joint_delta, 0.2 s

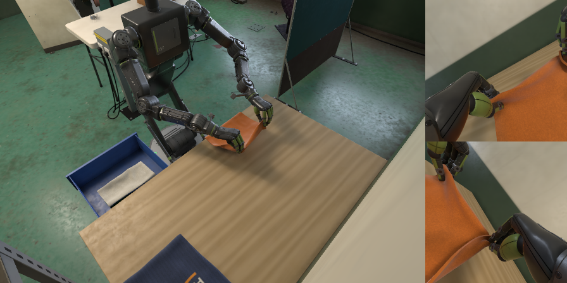R joints 41 12 -28 63 40 -26 -31, 719 -104 921, 59 8 -80, 65 55 53, 0, tips 15 37 124, 22 50 126, 4 47 125, -13 47 122, -27 49 109. L joints 51 26 -65 74 -5 -36 77, 689 107 906, 50 -18 -85, -86 0 -51, 0, tips 16 -36 125, 21 -52 126, 4 -51 126, -12 -47 122, -28 -49 109. Torso joints 476. Base. Camera 1214 -682 1849, -50 42 -76, 68 73 -5

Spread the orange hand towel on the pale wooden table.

R505463529450438522534500t505531485i496479490m501491495r500500500l500500500 L497481505453480531505500t504463481i498523490m501511494r500500500l500500500 B500500500
